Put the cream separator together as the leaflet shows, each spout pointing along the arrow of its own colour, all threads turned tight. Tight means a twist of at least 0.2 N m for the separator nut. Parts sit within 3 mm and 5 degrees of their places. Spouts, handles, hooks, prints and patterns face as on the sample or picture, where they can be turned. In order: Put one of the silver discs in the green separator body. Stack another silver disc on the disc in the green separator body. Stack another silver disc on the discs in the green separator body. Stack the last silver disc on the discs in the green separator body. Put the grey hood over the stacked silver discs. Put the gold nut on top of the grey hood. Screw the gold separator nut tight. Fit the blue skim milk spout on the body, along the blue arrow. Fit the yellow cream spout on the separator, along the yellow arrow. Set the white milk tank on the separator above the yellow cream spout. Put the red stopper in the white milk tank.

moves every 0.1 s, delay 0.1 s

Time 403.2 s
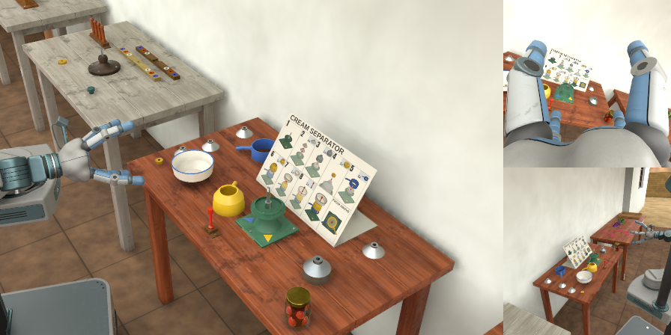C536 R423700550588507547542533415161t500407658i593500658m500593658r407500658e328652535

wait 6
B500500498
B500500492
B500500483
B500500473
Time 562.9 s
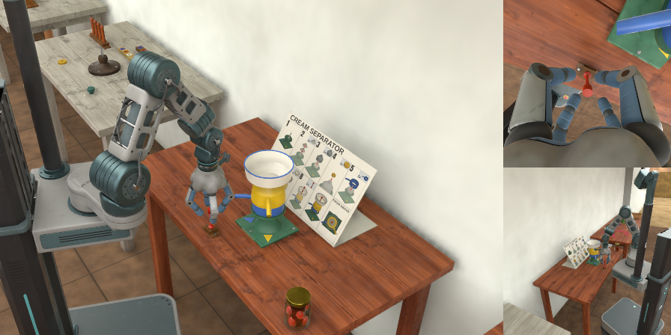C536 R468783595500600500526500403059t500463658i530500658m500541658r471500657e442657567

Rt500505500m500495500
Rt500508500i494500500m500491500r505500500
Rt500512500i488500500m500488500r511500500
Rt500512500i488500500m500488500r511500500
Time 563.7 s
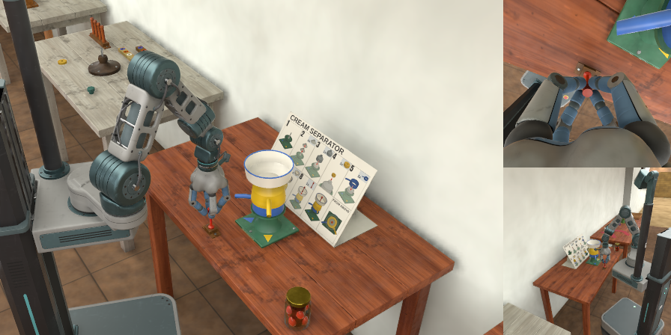C536 R468783595500600500526500403015t500484658i516500658m500518659r483500658e442657567

Rt500509495i487500493m500489493r512500494
Rt500515491i478500487m500479487r521500488
Rt500515491i477500486m500477486r522500487
Rt500516491i476500485m500476485r524500485
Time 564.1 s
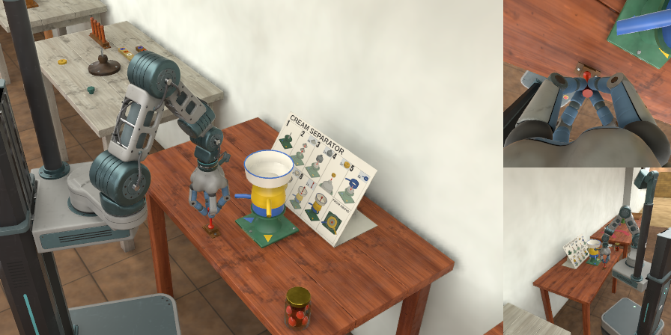C536 R468783595500600500526500403012t500486657i515500657m500517657r484500657e442657567

Rt500517490i474500483m500473483r526500483
Rt500518490i472500482m500472482r527500483
R500499500t500518489i472500481r528500482
R500494500m500471481
R500489500
R500483500i471500481
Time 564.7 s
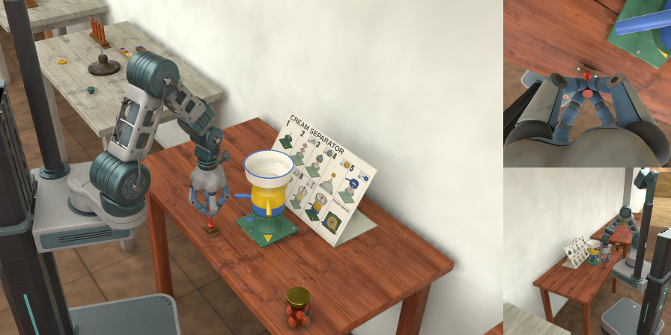C536 R468781595500600500526500403011t500487657i514500657m500517657r485500657e441656566

R500477500t500519489r529500481
R500469500i471500480m500470480
R500462500
R501453500
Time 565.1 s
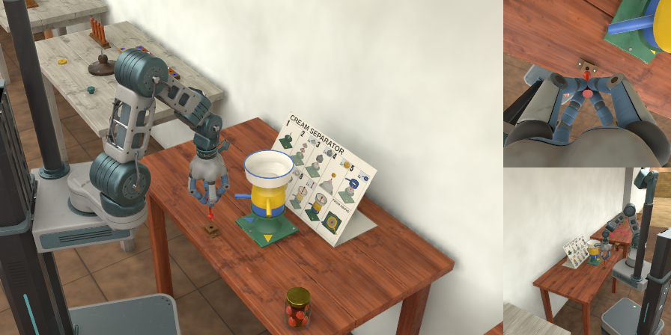C536 R468770595500600500526500403011t500487657i514500657m500517657r485500657e436652560

R503447500
R506444501
R509444502
R515445503
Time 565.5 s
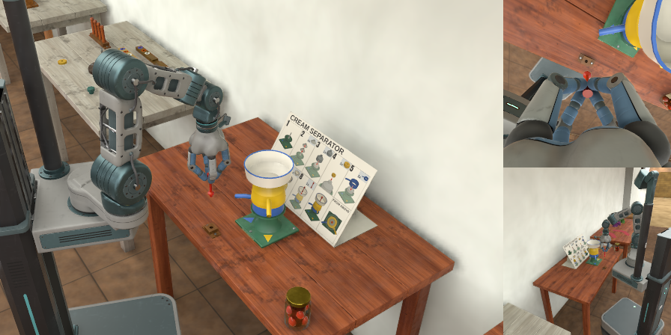C536 R469747595500600501526500403011t500487657i514500657m500517657r485500657e427648550

R521447504
R529451505
R536457506
R544467507
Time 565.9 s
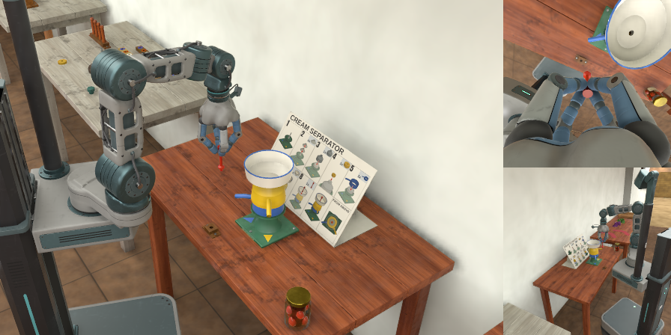C536 R479725597500600501526501403011t500487657i514500657m500517657r485500657e426648548

R550477508
R554491509
R553503509e541513525
R544512508e535514519
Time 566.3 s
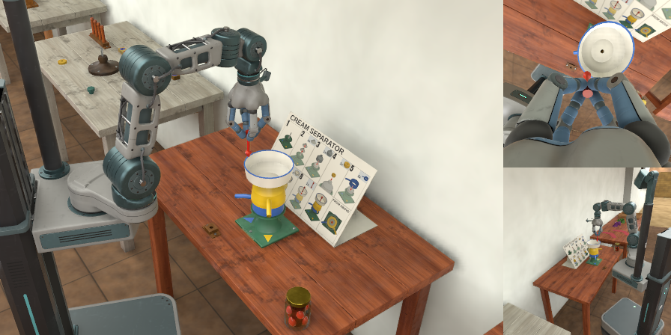C536 R499718601499600500526500403011t500487657i514500657m500517657r485500657e439650558

R532518505t500518490i471500481
R518523503
R508527502
R502528500
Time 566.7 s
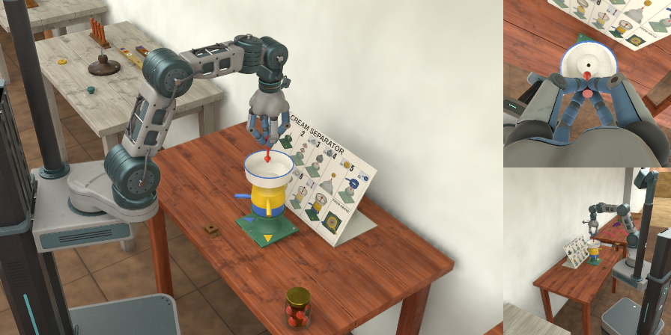C536 R511726603499600500526500403011t500487657i514500657m500516657r485500657e450654564

R501527500
R500522500
R500515500
R500507500
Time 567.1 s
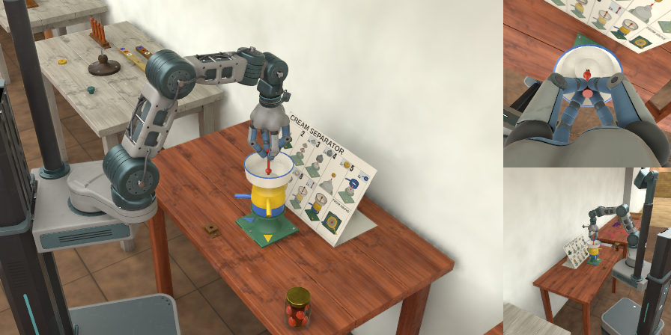C536 R511736603500600500526500403011t500487657i514500657m500516657r485500657e452656565

R500502500
Rt500517490i472500481m499471481r528500481
hold
R500500500
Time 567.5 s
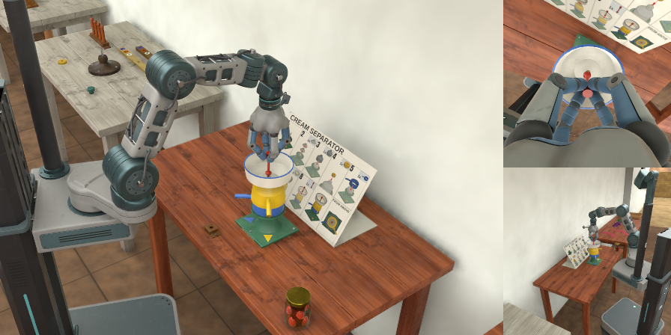C536 R511737603500600500526500403011t500487657i514500657m500517657r485500657e452656565

R500502499499500500500
R500504498498500500500
R500506499i471500481m499470480r529500481
R500506500
R500505500
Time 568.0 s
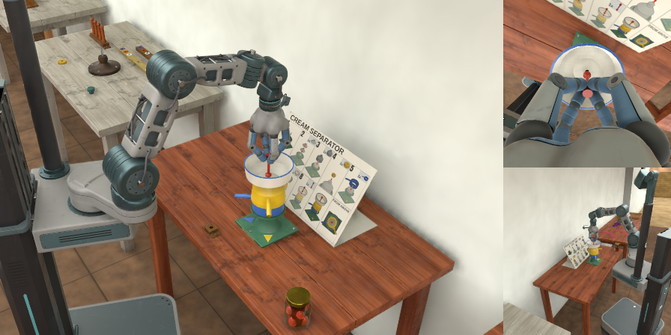C536 R511739602500600498526498403011t500487657i514500657m500516657r485500657e452656566

R500505500
R500507500
R500509500
R500510500
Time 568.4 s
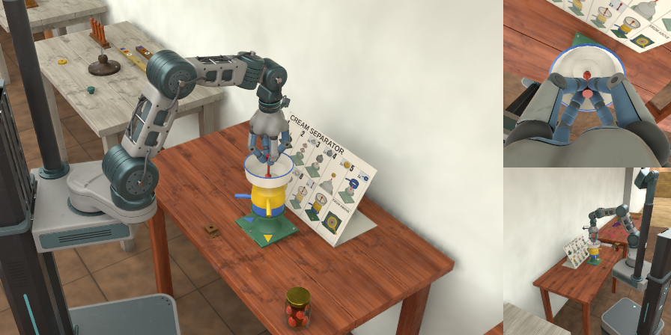C536 R511740603500600498526498403011t500487657i514500657m500516657r485500657e452656566

R500510500
R500511500
R500511500
R500510500
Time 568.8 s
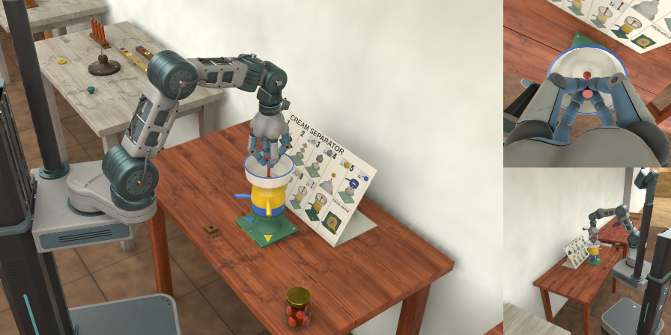C536 R511742603500600498526498403011t500487657i514500657m500516657r485500657e453657566

R500512500t500519488i470500480
R500515500
R500517500
R500519499t500521488i468500478m500468479r531500479
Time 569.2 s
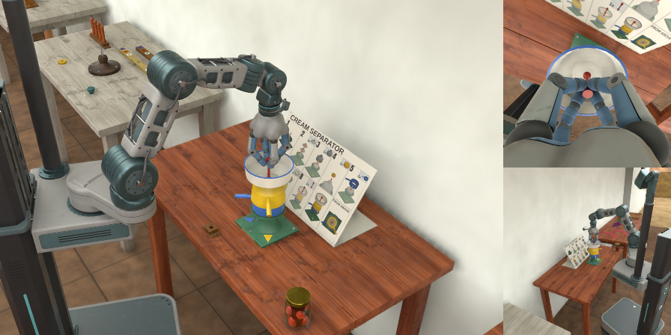C536 R511742603501600499526498403011t500487656i514500657m500516657r485500656e453657566

R502501501500500500500t500522487i466500476m500466477r533500477
R501501500t500523485i465500474m500465475r534500475
Rt500523485
hold
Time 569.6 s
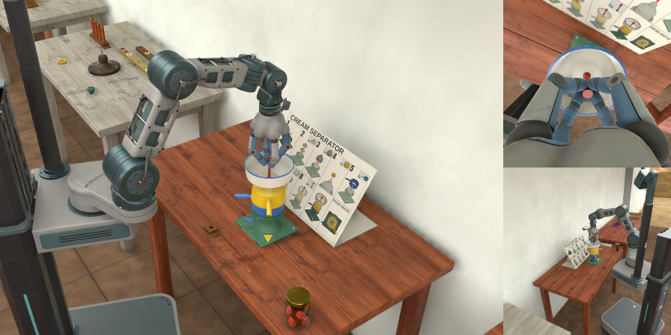C536 R512742603501600499526498403011t500487656i514500657m500516657r485500656e453657566

hold
hold
R500502500500500501500
R499501500499499501500t500522486i466500475m500465476r534500476
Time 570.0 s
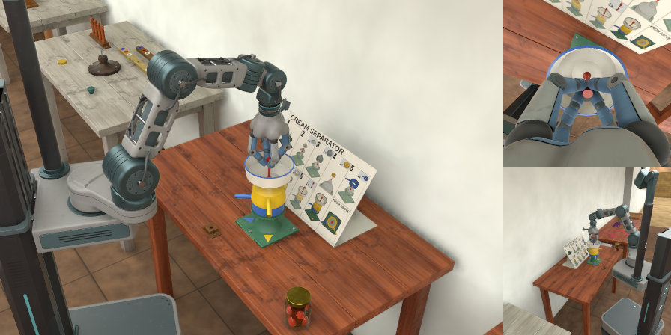C536 R512742603501600499526498403011t500487656i514500657m500517657r485500656e453657566

R499500499
R499499498m500466476r533500477
R499499497
Ri467500476
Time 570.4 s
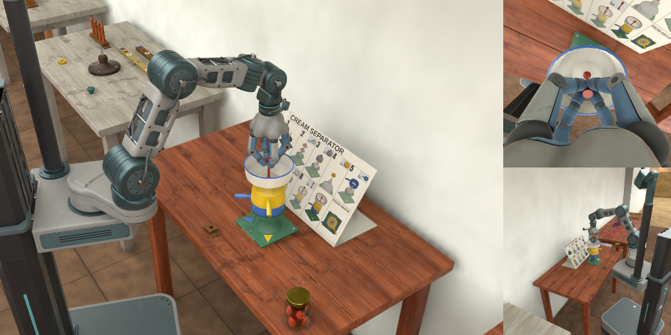C536 R511742602501600498526498404011t500487656i514500657m500517657r485500656e453657566

R499499499
R500500500
R500502500
R500503500
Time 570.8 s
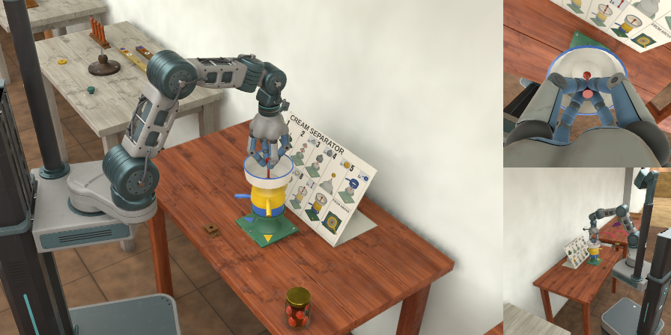C536 R511742602501600498526498404011t500487656i514500657m500517657r485500656e452656566

R500504500t500521487m500467477r532500478
R500506500
R500507500
R501500500
R500500500
hold
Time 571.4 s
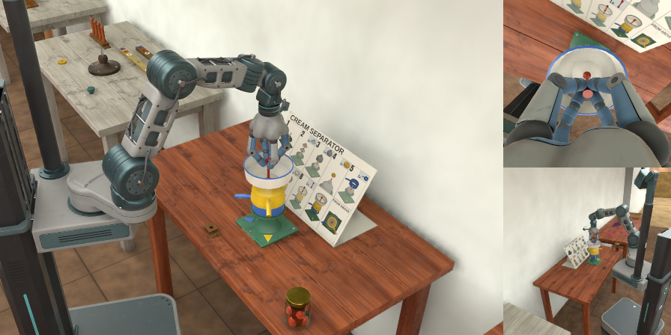C536 R511742602501600498526498404011t500487656i514500657m500517657r485500656e452656566

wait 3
Rt500518490i473500482m500472483r527500483
Rt500507497i489500495m500489495r511500495
Rt500499500i501500500m500501500r499500500
Rt500497500i503500500m500503500r497500500
Rt500495499i505500499m500505499r495500499
Rt500483500i517500500m500516500r484500500
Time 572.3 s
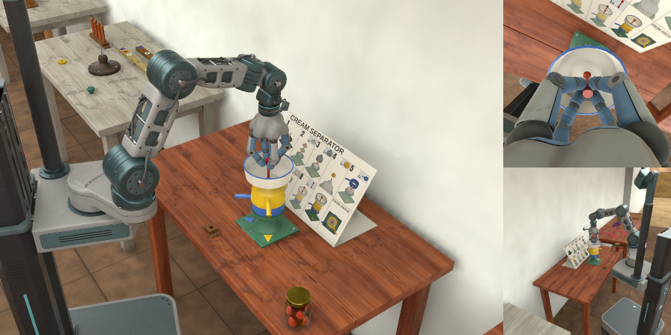C536 R511742602501600498526498404016t500484657i517500657m500519657r482500657e452656566

Rt500472500i529500499m500527499r472500500
Rt500471501i530500500m500527500r472500501
Ri520500500m500518500
hold
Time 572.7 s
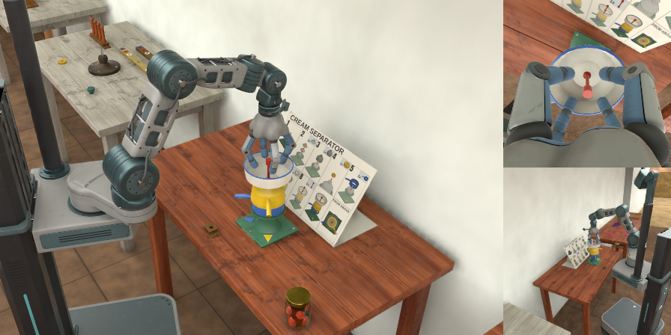C536 R511742602501600498526498404070t500455657i544500657m500545657r456500657e452656566

hold
hold
hold
R500496500
R500491500
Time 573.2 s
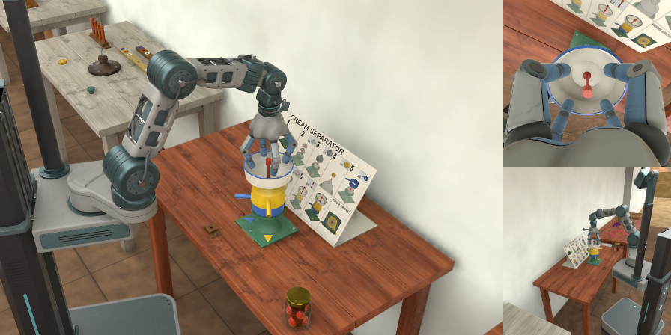C536 R511742602501600498526498404080t500451657i549500657m500549657r450500657e452656566

R500485499
R499480499
R496475498502499496500
R493473497504498492500
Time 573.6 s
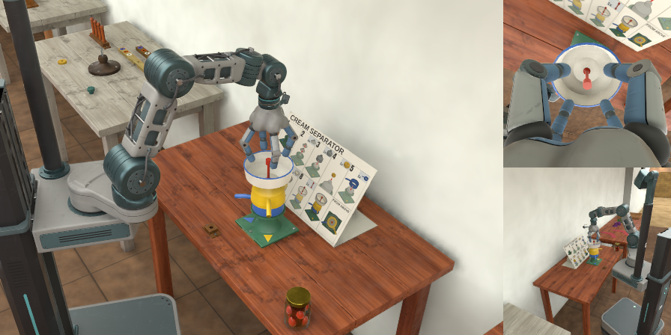C536 R511735601501600498526498404080t500451657i549500657m500549657r450500657e451655565

R489473495505497488500
R488475494506495485500
R486477493506495484500
R485478493505496484500
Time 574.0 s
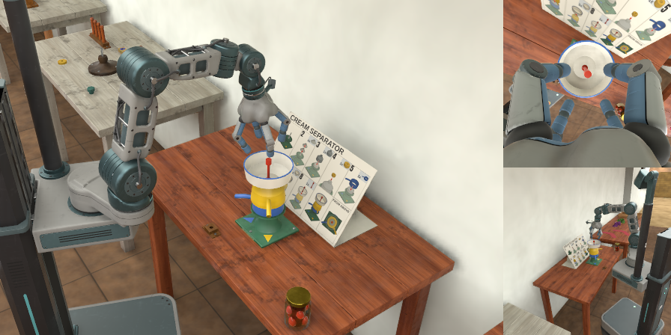C536 R507724600520598507532500405080t500451657i549500657m500549657r450500657e438650556

R485480493505496486500
R485481493504496488500
R487485494502498492500
R491490497501499497500
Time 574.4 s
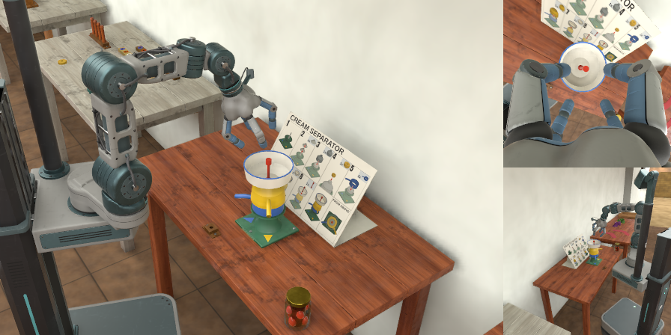C536 R501715596538591515537500407080t500451657i549500657m500549657r450500657e421647544

R496496500
hold
hold
R500500500
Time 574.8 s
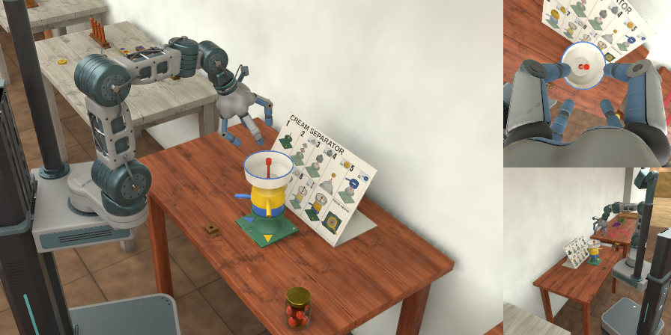C536 R499713596539591516537500407080t500451657i549500657m500549657r450500657e418647541

hold
hold
hold
hold
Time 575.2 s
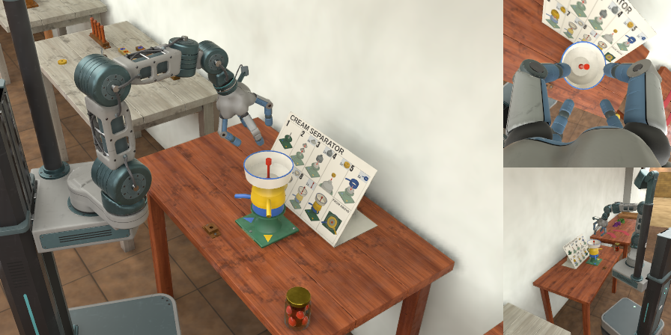C536 R499713596539591516537500407080t500451657i549500657m500549657r450500657e418647541

hold
hold
hold
hold
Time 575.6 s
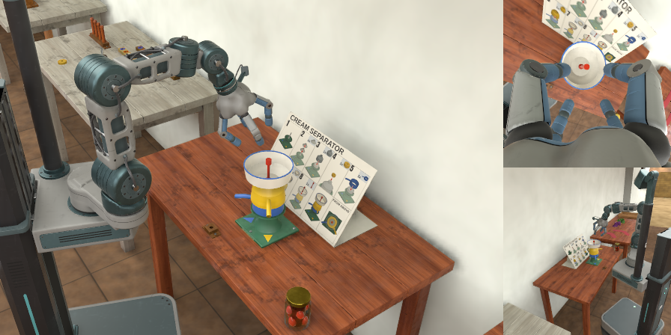C536 R499713596539591516537500407080t500451657i549500657m500549657r450500657e418647541

done
